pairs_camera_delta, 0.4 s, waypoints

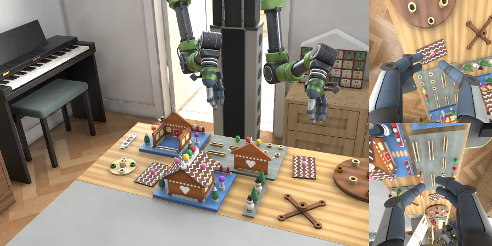R 124 -74 1579, 24 87 43, 40 -49 78, 20, tips 0 -19 145, 12 18 147, -12 18 147. L 489 -16 1529, 11 95 29, -66 29 -70, 30, tips 0 24 145, 12 -23 146, -12 -24 147. Base. Camera 951, -7 -88 -48

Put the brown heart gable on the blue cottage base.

R: position x=+116 y=+97 z=-70 rotation rx=-0.8 ry=-1.2 rz=+2.6 thumb thumb_x=+0 thumb_y=+0 thumb_z=+0 index index_x=+0 index_y=+0 index_z=+0 middle middle_x=+0 middle_y=+0 middle_z=+0 | L: position x=+0 y=+0 z=+0 grip=+1 thumb thumb_x=+0 thumb_y=+0 thumb_z=+0 index index_x=+0 index_y=+1 index_z=+0 middle middle_x=+0 middle_y=+0 middle_z=+0 | base forward=+0 left=+0 turn_left=+0.0
